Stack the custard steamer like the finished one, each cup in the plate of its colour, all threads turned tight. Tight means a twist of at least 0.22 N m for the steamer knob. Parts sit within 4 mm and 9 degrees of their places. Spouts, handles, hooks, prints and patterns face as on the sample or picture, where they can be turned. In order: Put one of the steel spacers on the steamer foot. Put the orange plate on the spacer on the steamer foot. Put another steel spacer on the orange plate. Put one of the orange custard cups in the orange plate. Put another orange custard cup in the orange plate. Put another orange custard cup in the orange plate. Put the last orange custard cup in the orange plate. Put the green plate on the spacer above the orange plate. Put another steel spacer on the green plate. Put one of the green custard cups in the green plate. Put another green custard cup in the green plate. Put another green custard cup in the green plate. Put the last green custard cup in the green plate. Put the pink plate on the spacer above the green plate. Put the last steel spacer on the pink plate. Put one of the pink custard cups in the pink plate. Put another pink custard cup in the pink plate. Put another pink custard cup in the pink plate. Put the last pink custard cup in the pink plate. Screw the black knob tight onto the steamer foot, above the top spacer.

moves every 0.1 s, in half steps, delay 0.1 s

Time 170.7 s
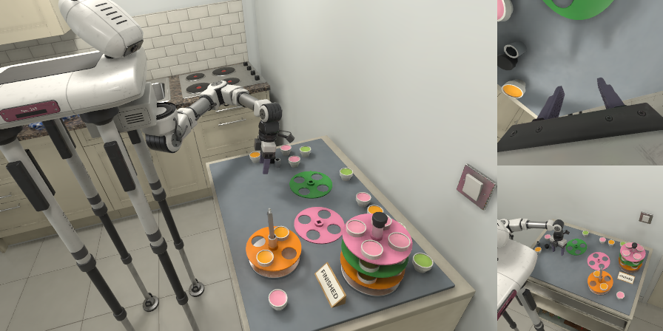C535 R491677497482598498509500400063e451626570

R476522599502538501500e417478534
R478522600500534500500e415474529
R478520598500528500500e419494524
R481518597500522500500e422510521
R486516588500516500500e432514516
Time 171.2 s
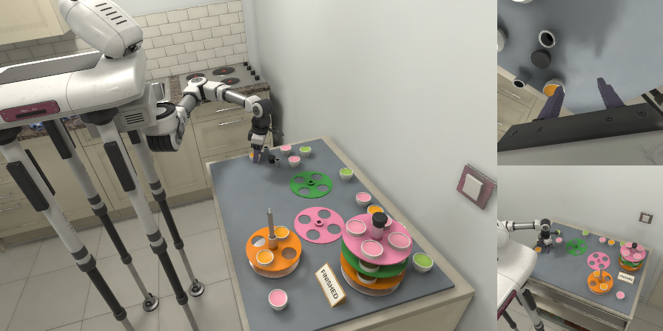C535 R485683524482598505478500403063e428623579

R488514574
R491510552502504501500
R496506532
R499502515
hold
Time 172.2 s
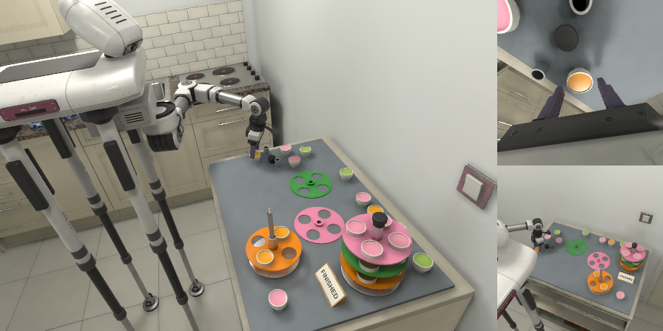C535 R483688540482598506472501404063e415626582

R500514500501500498460
R500510500501500498460
hold
R500502500500500500460
R500502500499500502490
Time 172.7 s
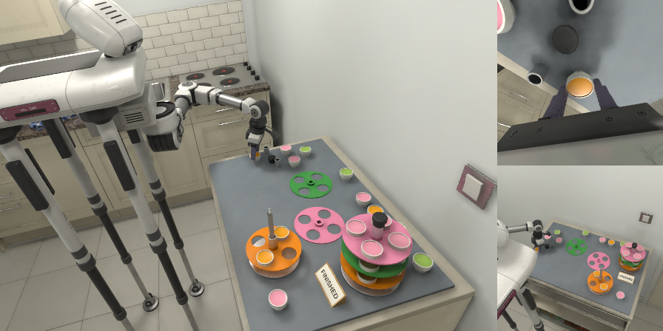C535 R483691540483598507472501404049e415627582

R500502500499500502490
R500502500500500500490
hold
hold
hold
R500488500
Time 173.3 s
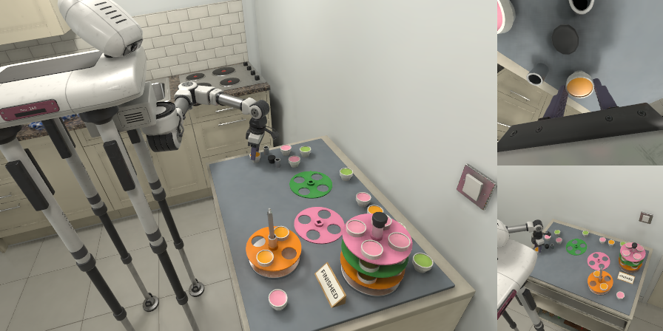C535 R483691540482598507472501404049e415627582

R501472498
R501450490
R504432480e513448494
R509428461e525426487
R513432441e541438484
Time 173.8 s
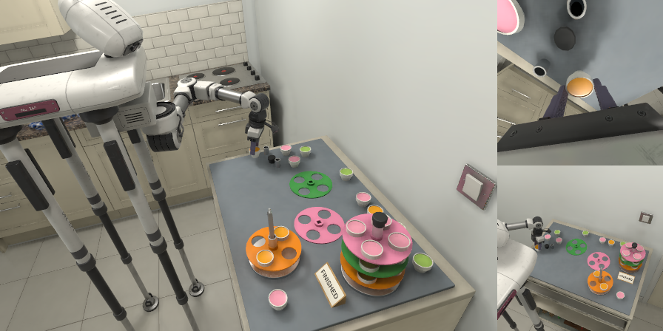C535 R484679537482598507472501404049e418616580

R519444424e559458481
R521458410498502499500e573472477
R524472402500504500500
R524482401500506500500
R527488399498506499500
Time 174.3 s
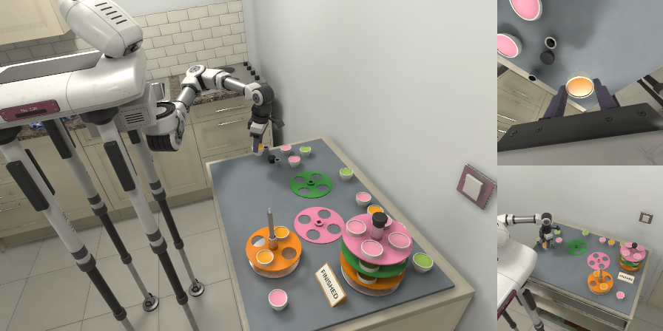C535 R488667516483598507470501405049e433608575

R527492399498506499500
R527496399500508500500
R527498399500508500500
R527500397498506499500
R529500400498506499500
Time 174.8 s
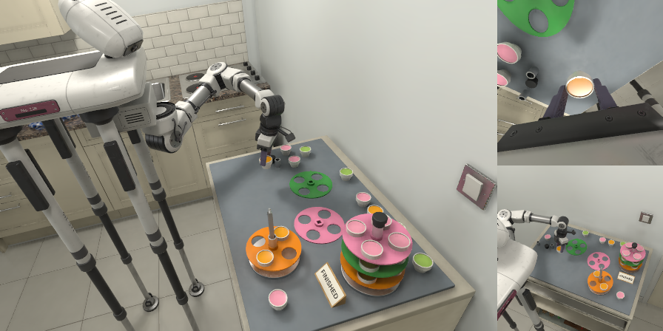C535 R495665488483598508463501407049e458605561

R529500400500506500500
R529498398500506500500
R529498398500508500500
R529498400498508499500
R529500400499506497500
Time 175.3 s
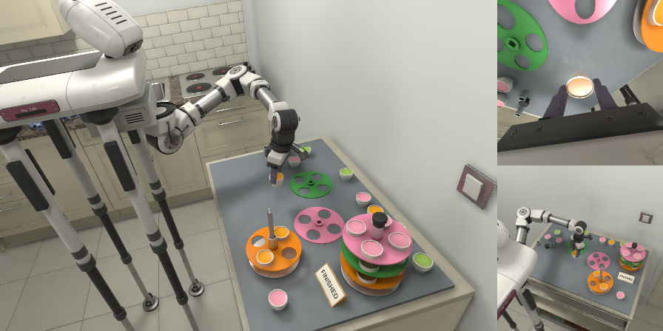C535 R503665460483598509458501409049e478604539

R527500399499506497500
R525502399500508500500
R521504397500508500500
R517508398498506499500
R510512398498506499500
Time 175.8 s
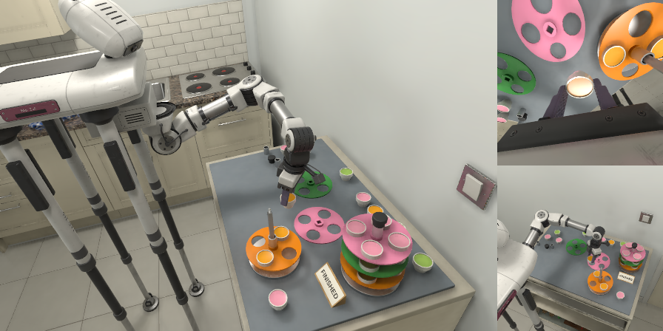C535 R509665432483598510452500412049e490606512

R502518398
R495524399499504497500
R484530413
R477530429500502500500
R480524451
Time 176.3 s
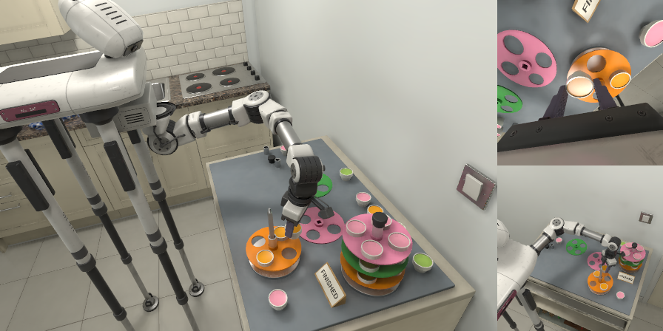C535 R508672403484598510448500414049e494612483

R484518472
R492508487498500499500
R497502497
hold
hold
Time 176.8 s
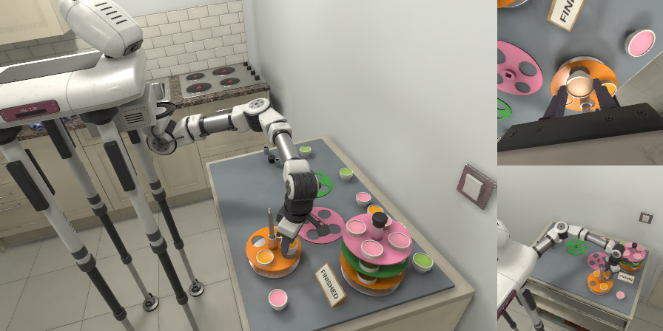C535 R505675397484598509448500415049e494613480

R500516500
R498532499
R497534501
R500528500
R502520501
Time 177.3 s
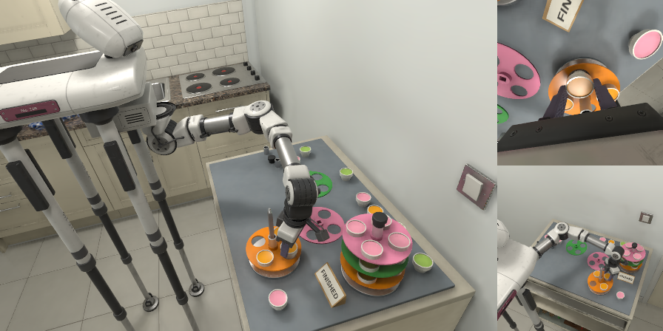C535 R504680397484598509448500415049e494616480

R500514500500500500514
hold
R500502500
hold
hold
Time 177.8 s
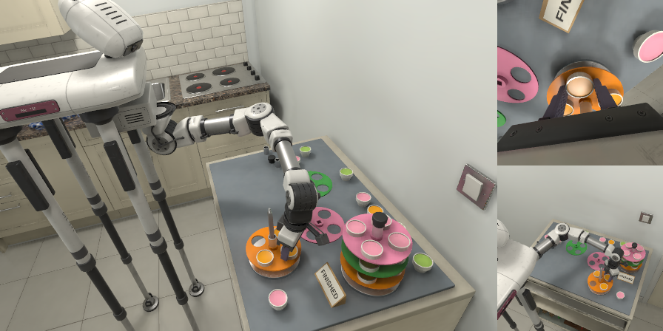C535 R505683397484598509448500415062e495617480

hold
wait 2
R500486500
R504470499
R514452502499500497500
R525438506
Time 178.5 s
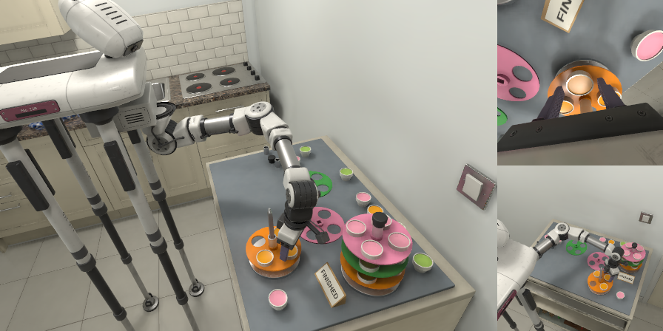C535 R505679397484598509448499415063e494614480

R543438516496500492500
R561446524492500487500
R578460532487500481500
R589472537485500476500
R591486543484500472500
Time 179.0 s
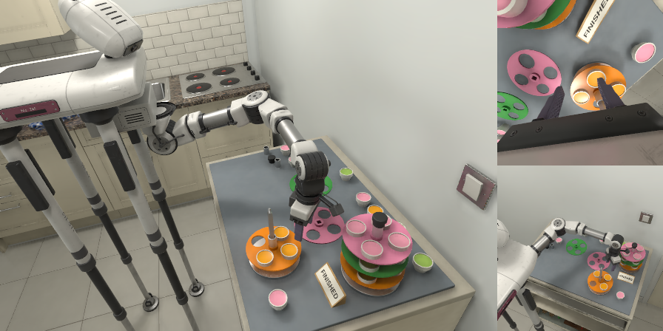C535 R519666402494600503448499415063e493608487

R593496545484500472500
R594506546484500472500
R594512546482500471500
R592516547482500471500
R591520549484500472500
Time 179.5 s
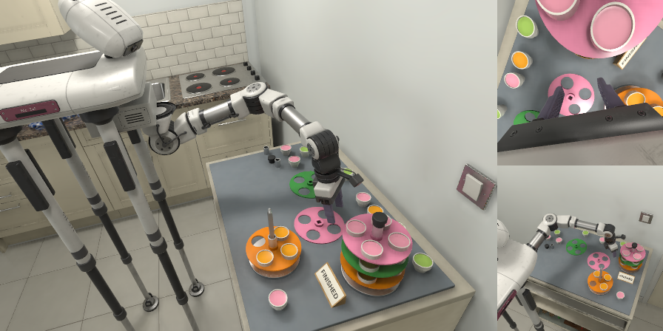C535 R544665414520597487448500415063e493608503

R589526548483500474500e496538556
R588530548483500474500
R586534547485500476500
R582538546489500482500
R572544543495500490500
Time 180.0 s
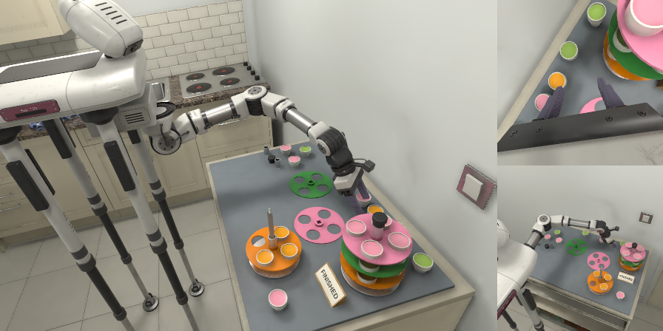C535 R569672427543586473448499415063e492617517

R561546539497500495500
R540540526
R522530516
R508516507
hold
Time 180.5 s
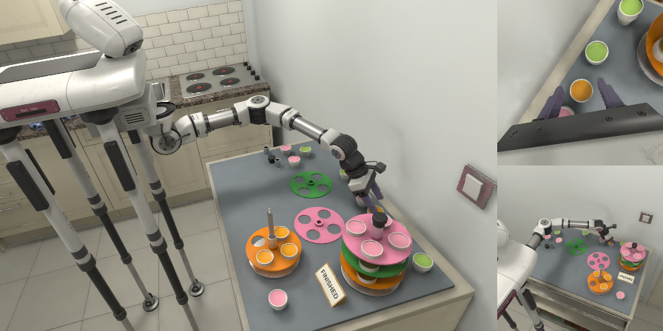C535 R583683436547583471448499415063e492627518

hold
hold
R500512500
R500522500
R500524500
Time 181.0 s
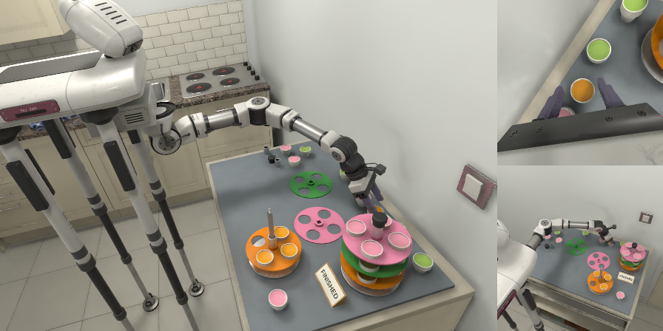C535 R584685436547583471448499415063e492627518

R500520500500500500460
R500514500500500500460
R500510500500500500460
hold
R500502500500500500460
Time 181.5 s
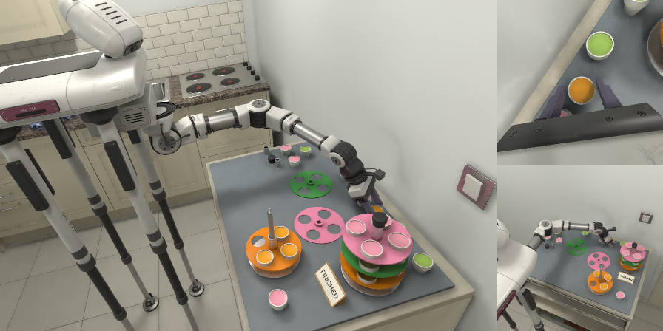C535 R584689436547583471448499415051e493630517

R500500500500500500490
R500500500500500500490
R500500500500500500490
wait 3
R500486500
R498468499
R492442499
R482426498
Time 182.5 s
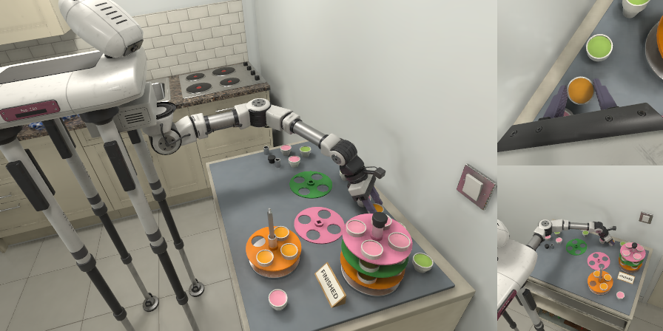C535 R583685436547583471448499415049e492626518

R464420494
R444426492
R423440490
R408456487
R397472485
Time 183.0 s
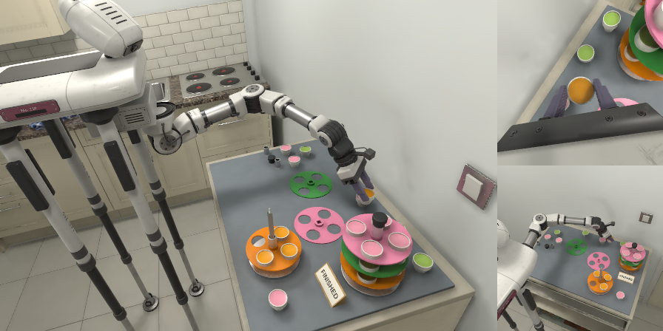C535 R571667435547583471448500415049e489616524

R394486484
R392494483
R389500485
R390502483
R390504481
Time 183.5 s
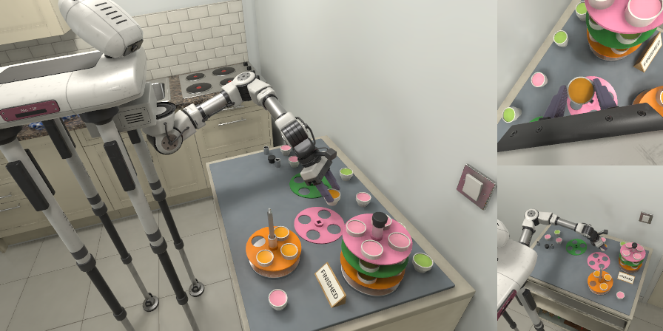C535 R539663430547583471448500415049e482606533

R392506482
R393506480e496480492
R392508475e502478482
R394510471e515504473
R398516464e530530461
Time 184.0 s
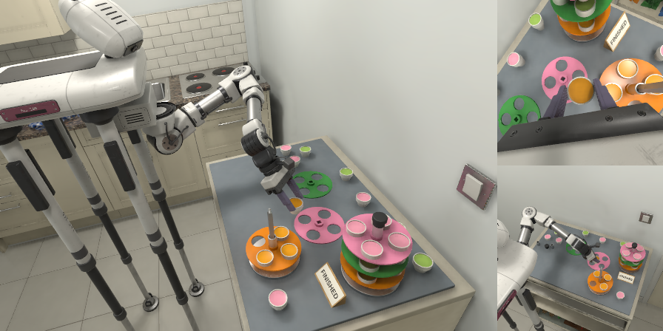C535 R513665426548583471448500415049e481601532

R403520456
R418524450
R432528450
R454524460
R474518470
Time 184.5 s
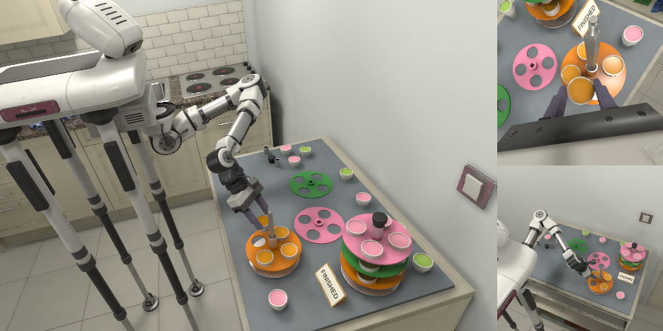C535 R489671414548583471448500415049e490606515

R489508484
hold
R500500500
hold
R500502500
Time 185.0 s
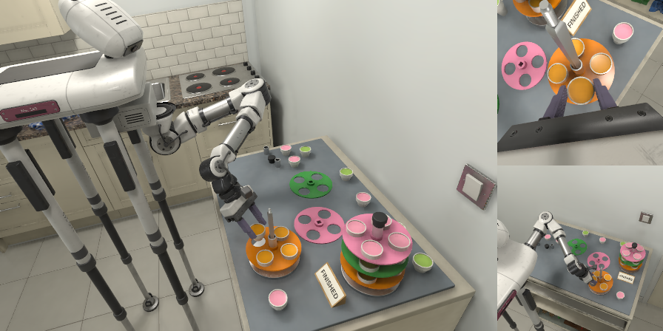C535 R485673410547583471448500415049e491607509

R500514500
R502526501
R502530501
R500530500
R498524499
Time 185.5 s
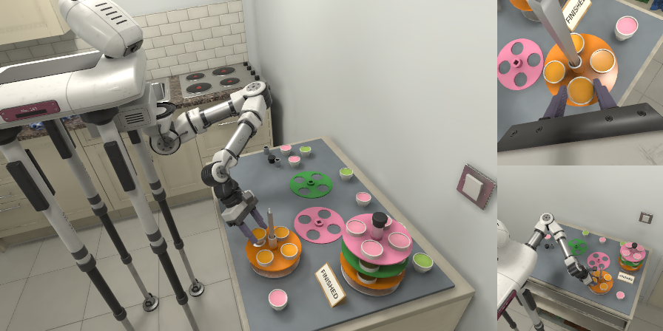C535 R485679410547583471448500415049e492609509

R500518500
R500512500
R500508500500500500514
R500506500
hold
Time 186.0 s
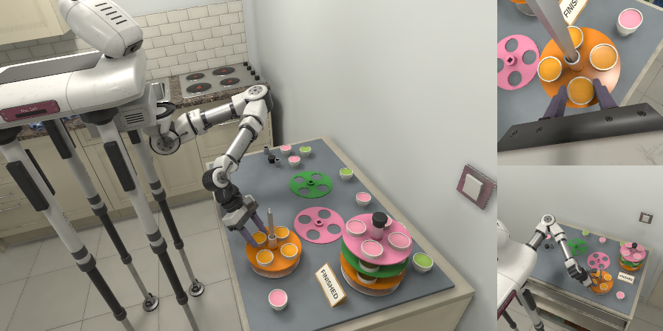C535 R485683410547583471448500415049e493613507

hold
hold
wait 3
R499484502
R501468504
R504448514e486462525
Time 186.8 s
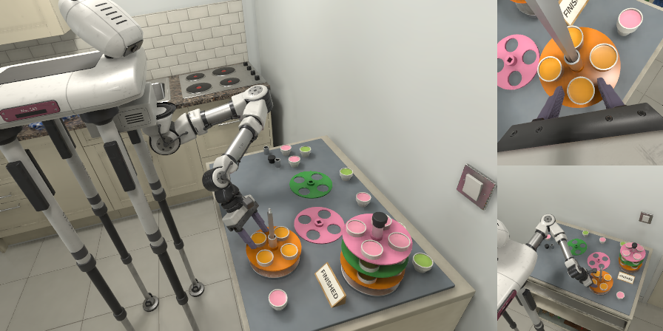C535 R485680410547583471448500415063e492611509

R510436527500500500481e478458541
R522440543
R534454557
R547470574500502500500
R556486586500504500500
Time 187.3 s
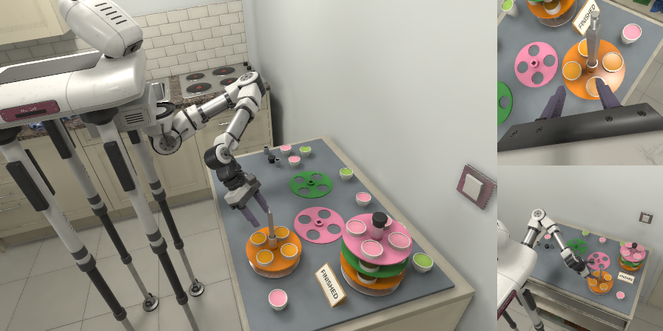C535 R490667419547583471448500415049e487604522

R561500589500506500500
R561510589500506500500
R561516589500506500500
R562520588500508500500
R562522588500508500500
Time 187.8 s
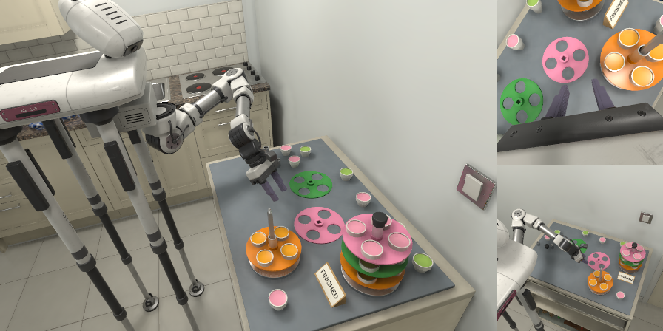C535 R506667443545583469443500418044e470609552

R562526588500506500500
R560528587
R560532587
R561534585
R559536583
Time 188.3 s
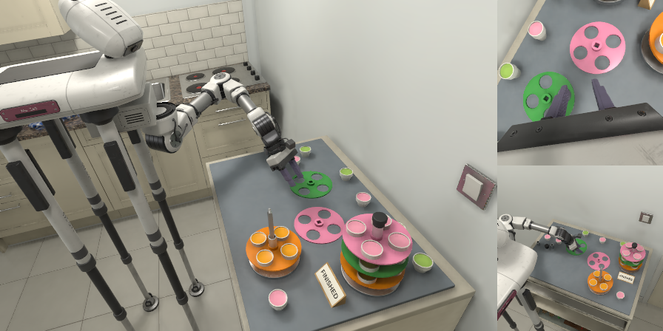C535 R523674467544584467440500420044e455617567

R557534576
R552532567
R539526549
R524516531
R512508514
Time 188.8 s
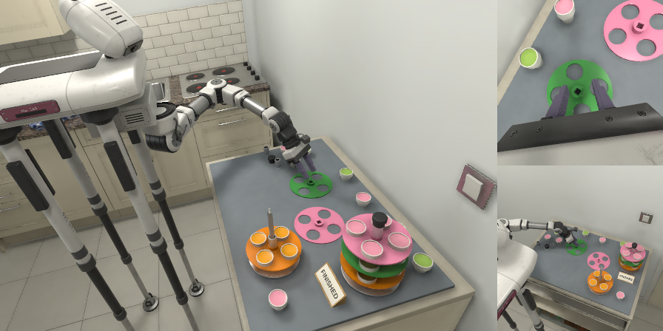C535 R538683486544584467440500420044e449624571

R503502505
hold
hold
hold
hold
R500516500
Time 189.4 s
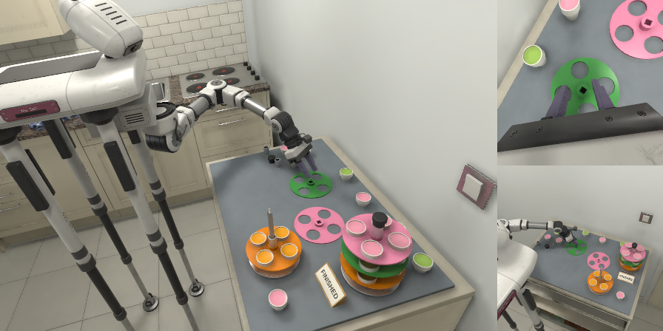C535 R539684488544584467440500420044e449625571

R500530500500502500500
R502536501
R500534500
R500526500
R500518500500500500460
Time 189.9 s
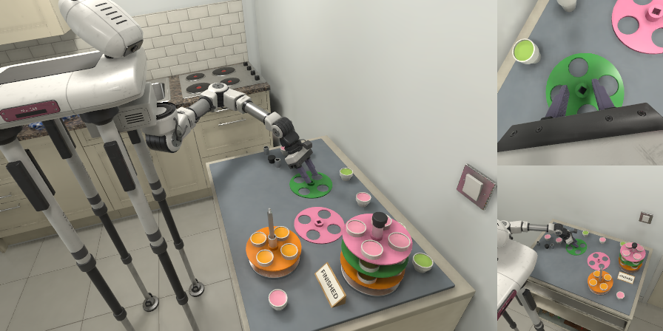C535 R539691488543584467439500421044e449629571

R500514500502500501460
R500510500502500501460
R500506500
R500502500500500500467
hold
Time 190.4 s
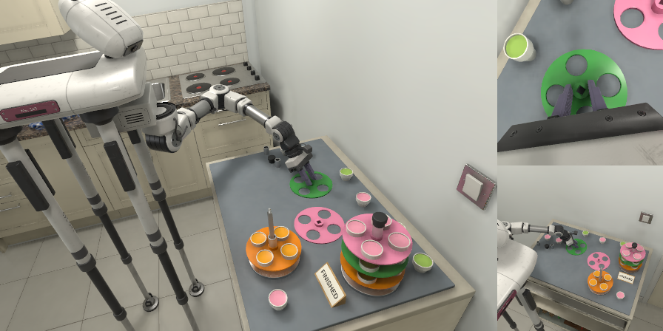C535 R539695488543584467439500421029e450631571

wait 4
R500488500
R500470500
R497442495
R492422487
R485410474
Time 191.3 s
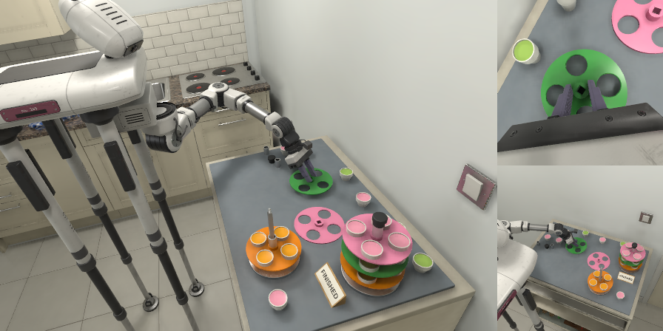C535 R539688488543584467439500421029e450627571

R478408459498498499500
R469416441
R462428429500498500500
R459440419500496500500
R458448415
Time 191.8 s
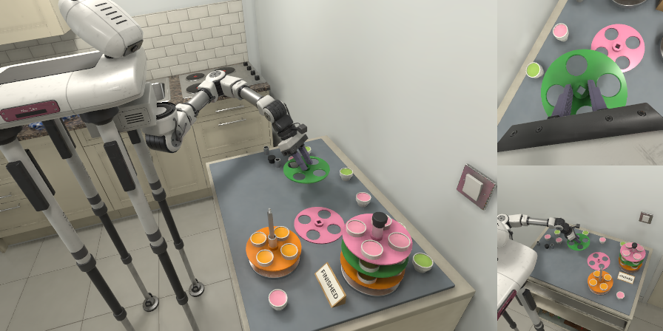C535 R531665475544584468440500420029e452613568

R459450413500498500500
R460448411500496500500
R462446412e547466448
R462446412500498500500e554486444
R463448412500498500500e560498438
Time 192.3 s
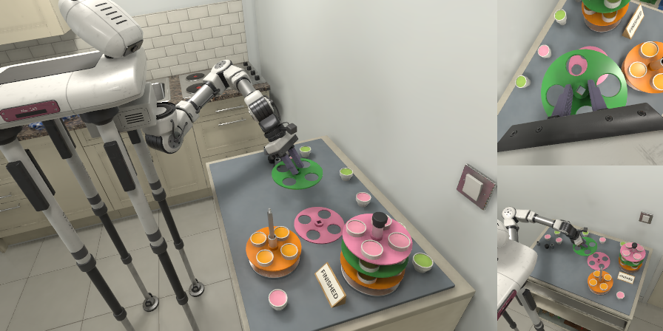C535 R520651451545584469443501418029e463601555

R462450412498496499500e559496429
R460458409e558496420
R457466406500498500500e556496411
R453478405500498500500e551490403
R451490406e549502396
